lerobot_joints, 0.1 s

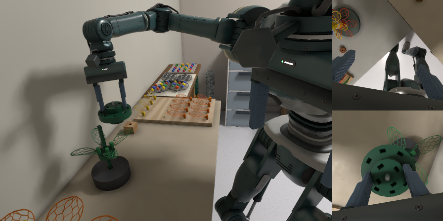R joints 107 43 -102 88 110 -81 139, 515 -193 256, 1 20 -98, 100 -10 -1, 54. L joints -10 133 32 127 134 -78 48, 312 236 345, 0 0 -100, -1 -100 0, 110. Torso joints 435. Base. Camera 512 404 518, -23 -86 -46, -95 30 -9
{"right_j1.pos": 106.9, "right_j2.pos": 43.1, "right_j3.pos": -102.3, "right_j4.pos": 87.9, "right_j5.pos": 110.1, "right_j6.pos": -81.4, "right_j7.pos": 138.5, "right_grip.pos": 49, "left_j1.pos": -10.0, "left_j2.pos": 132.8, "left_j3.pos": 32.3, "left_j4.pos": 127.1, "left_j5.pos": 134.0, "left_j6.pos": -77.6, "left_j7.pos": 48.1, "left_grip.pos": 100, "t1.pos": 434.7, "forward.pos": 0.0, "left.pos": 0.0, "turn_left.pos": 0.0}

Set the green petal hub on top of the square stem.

{"right_j1.pos": 106.7, "right_j2.pos": 39.3, "right_j3.pos": -103.7, "right_j4.pos": 80.2, "right_j5.pos": 111.1, "right_j6.pos": -81.3, "right_j7.pos": 134.2, "right_grip.pos": 44, "left_j1.pos": -10.0, "left_j2.pos": 132.7, "left_j3.pos": 32.3, "left_j4.pos": 127.2, "left_j5.pos": 133.9, "left_j6.pos": -77.5, "left_j7.pos": 48.1, "left_grip.pos": 100, "t1.pos": 435.0, "forward.pos": -0.3, "left.pos": -0.1, "turn_left.pos": 0.0}
